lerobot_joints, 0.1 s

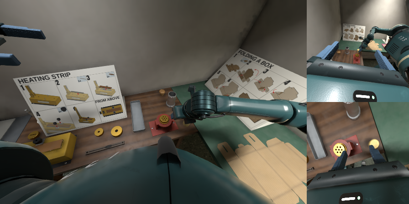R joints 73 40 -88 129 -129 85 77, 398 -91 114, 40 10 -91, 23 -97 -1, 67. L joints -9 67 51 113 -34 80 -47, 326 321 438, 30 -94 -16, -95 -29 -10, 110. Torso joints 427. Base. Head 6 48. Camera 108 8 523, 67 7 -74, 10 -99 0
{"right_j1.pos": 73.1, "right_j2.pos": 39.7, "right_j3.pos": -87.5, "right_j4.pos": 129.4, "right_j5.pos": -129.1, "right_j6.pos": 85.5, "right_j7.pos": 76.6, "right_grip.pos": 61, "left_j1.pos": -9.5, "left_j2.pos": 67.0, "left_j3.pos": 50.6, "left_j4.pos": 112.8, "left_j5.pos": -33.8, "left_j6.pos": 79.9, "left_j7.pos": -47.1, "left_grip.pos": 100, "t1.pos": 426.9, "forward.pos": 0.0, "left.pos": 0.0, "turn_left.pos": 0.0, "pan.pos": 6.0, "tilt.pos": 47.9}

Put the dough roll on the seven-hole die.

{"right_j1.pos": 71.4, "right_j2.pos": 48.7, "right_j3.pos": -87.3, "right_j4.pos": 129.4, "right_j5.pos": -128.6, "right_j6.pos": 80.5, "right_j7.pos": 70.3, "right_grip.pos": 61, "left_j1.pos": -9.5, "left_j2.pos": 67.1, "left_j3.pos": 50.5, "left_j4.pos": 112.6, "left_j5.pos": -33.8, "left_j6.pos": 79.9, "left_j7.pos": -47.2, "left_grip.pos": 100, "t1.pos": 426.9, "forward.pos": -0.3, "left.pos": 0.1, "turn_left.pos": 0.0, "pan.pos": 6.0, "tilt.pos": 47.9}
